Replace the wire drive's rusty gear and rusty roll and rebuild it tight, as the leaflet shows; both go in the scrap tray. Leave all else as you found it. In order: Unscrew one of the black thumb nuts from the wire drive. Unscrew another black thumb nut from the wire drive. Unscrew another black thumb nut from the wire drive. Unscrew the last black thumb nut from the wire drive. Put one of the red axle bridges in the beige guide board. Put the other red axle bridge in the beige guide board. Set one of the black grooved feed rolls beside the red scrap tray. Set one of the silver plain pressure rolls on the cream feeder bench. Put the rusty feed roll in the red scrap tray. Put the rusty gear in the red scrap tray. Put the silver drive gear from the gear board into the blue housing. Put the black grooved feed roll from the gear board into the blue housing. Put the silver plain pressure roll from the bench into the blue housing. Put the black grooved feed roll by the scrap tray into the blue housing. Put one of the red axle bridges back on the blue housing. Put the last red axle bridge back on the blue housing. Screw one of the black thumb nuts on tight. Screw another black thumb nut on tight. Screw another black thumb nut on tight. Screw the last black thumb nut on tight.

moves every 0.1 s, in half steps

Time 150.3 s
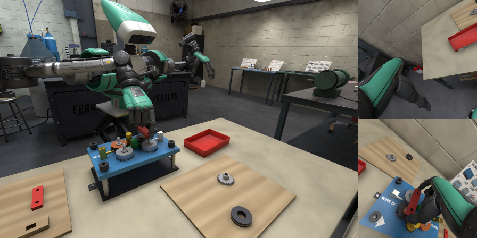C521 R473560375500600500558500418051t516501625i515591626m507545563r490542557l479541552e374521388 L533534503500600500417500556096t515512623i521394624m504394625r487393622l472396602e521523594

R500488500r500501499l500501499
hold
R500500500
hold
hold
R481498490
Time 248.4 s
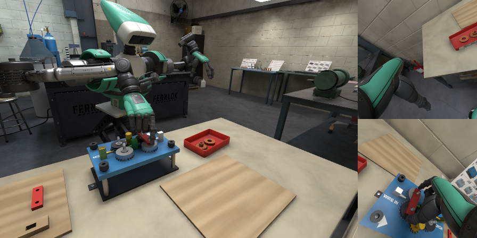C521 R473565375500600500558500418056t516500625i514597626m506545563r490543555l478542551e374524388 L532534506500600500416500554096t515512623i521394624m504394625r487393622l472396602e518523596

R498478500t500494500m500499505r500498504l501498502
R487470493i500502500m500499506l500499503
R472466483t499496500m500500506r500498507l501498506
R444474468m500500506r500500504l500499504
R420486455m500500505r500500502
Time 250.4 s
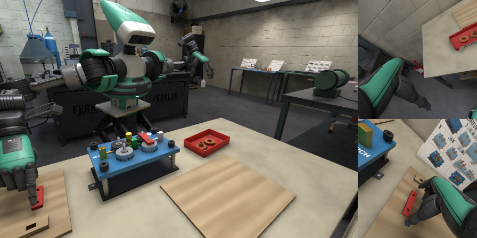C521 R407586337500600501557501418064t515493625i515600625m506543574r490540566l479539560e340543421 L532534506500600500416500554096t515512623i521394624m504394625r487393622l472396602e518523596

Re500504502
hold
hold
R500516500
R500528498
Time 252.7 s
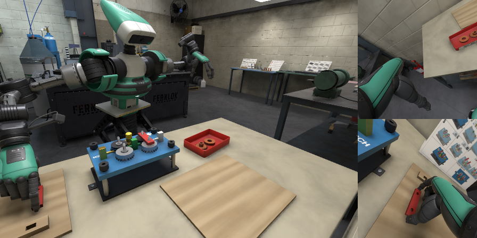C521 R407592337500600500557500418052t515500625i515591626m506543573r490541565l478539559e340543422 L532534506500600500416500554096t515512623i521394624m504394625r487393622l472396602e518523596

Rt501517501i501483500m500500497r500500497
Rt501517501i501482500m500500497r500500497l501501497
Rm500500497r500500497
Ri501483500m500500497r500500497l500500498
R500500500500500502500t500517500m500500497r500500497l500500498
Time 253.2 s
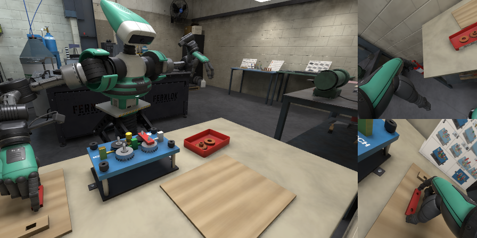C521 R407592337500600500557500418051t515500625i515590626m507543568r490540560l479540555e340543422 L532534506500600500416500554096t515512623i521394624m504394625r487393622l472396602e518523596

R500502500
Rm500500497r500501497l500501498
hold
hold
R498498500m500501498r500501499l500501498
R498494500
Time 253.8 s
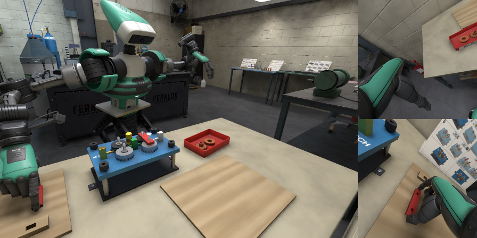C521 R407592337499600500557500418051t515501625i515590626m507544564r490541557l478541552e340543422 L532534506500600500416500554096t515512623i521394624m504394625r487393622l472396602e518523596

R500480500
R502466500m500501499r499501499
R502460500e502504498
R500464500e502504498
R500476500
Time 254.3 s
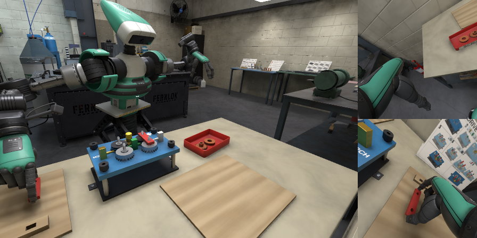C521 R407584337499600500557501418052t515501625i515590626m507545563r490542556l478542551e340543421 L532534506500600500416500554096t515512623i521394624m504394625r487393622l472396602e518523596

hold
hold
hold
R504484504
R515464508
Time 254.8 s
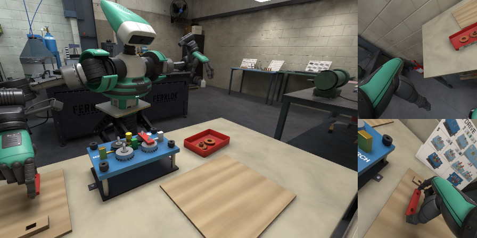C521 R408581338499600501557501418052t515501625i515590626m507545563r490542556l478542551e340543421 L532534506500600500416500554096t515512623i521394624m504394625r487393622l472396602e518523596

R536448518
R554438530
R565432537e517490470
R571432538
R577440542
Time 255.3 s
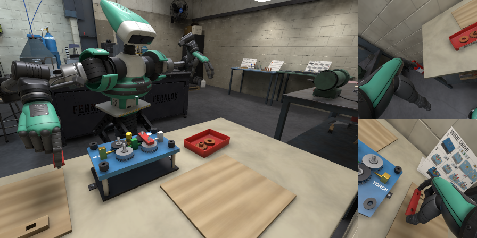C521 R424564346499600500557500418052t515501625i515590626m507545563r490542556l478542551e343539414 L532534506500600500416500554096t515512623i521394624m504394625r487393622l472396602e518523596

R582452545
R588468548
R592484550e539478451
R592496552e545478451
R588502548
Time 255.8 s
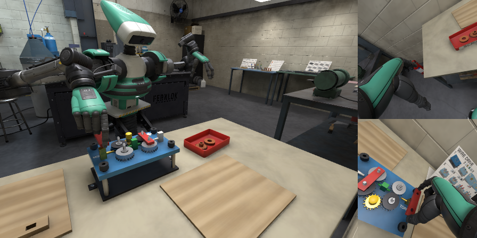C521 R448559359499600500557501418052t515501625i515590626m507545563r490542556l478542551e353533402 L532534506500600500416500554096t515512623i521394624m504394625r487393622l472396602e518523596

R571504538
R550504529
R524502515500498498500
hold
R500498500
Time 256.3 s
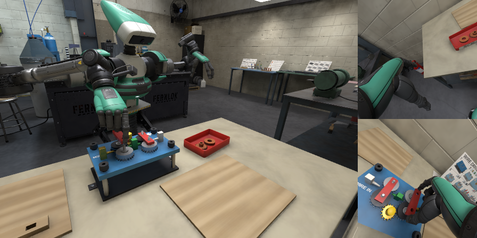C521 R457559364500600500558501418052t515501625i515590626m507545563r490542556l478542551e360528396 L532534506500600500416500554096t515512623i521394624m504394625r487393622l472396602e518523596

hold
R500500500
R500506498500502500500
R502512498
R502514498500502500500
R500512498
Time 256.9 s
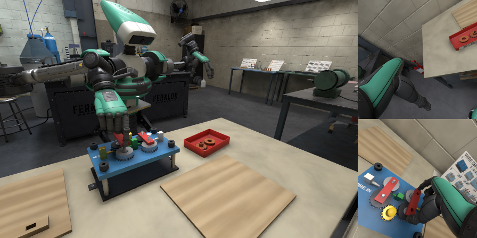C521 R457561363500600500557501418052t515501625i515590626m507545563r490542556l478542551e360528396 L532534506500600500416500554096t515512623i521394624m504394625r487393622l472396602e518523596

R500506500
hold
hold
hold
R500510500
